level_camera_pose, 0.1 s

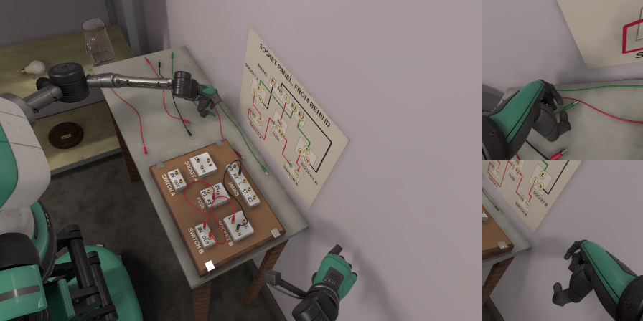R 275 783 246, 19 95 26, 56 -32 76, 36, tips 15 12 112, 15 82 114, 6 44 75, -10 40 66, -21 39 59. L -23 879 816, 8 100 -3, -46 2 -89, 6, tips 17 -32 107, 18 -62 108, 6 -43 74, -10 -40 66, -22 -39 60. Base. Camera 900, 8 82 57, 99 -10 0
R569696312519595526556468576036t500500500i500500500m500500500r500500500l500500500 L494720454508600497454502411006t500500500i500500500m500500500r500500500l500500500 B500500500

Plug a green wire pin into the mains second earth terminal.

Rt500499500i500501500 L494721454508600498455501411006m501500500r500500501
